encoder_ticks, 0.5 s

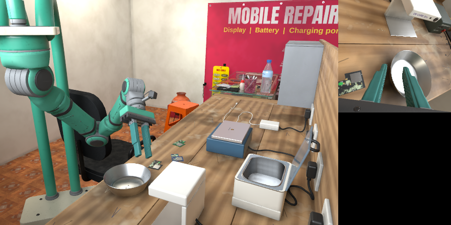R joints -140 40 68 140 97 93 -16, 302 341 79, 75 -6 -66, 31 -86 42, 34. Camera 1073 165 487, -90 31 -32, 33 94 0
458,2506,2819,3635,3154,3101,1866,34

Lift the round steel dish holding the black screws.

458,2471,2863,3626,3210,3094,1887,34
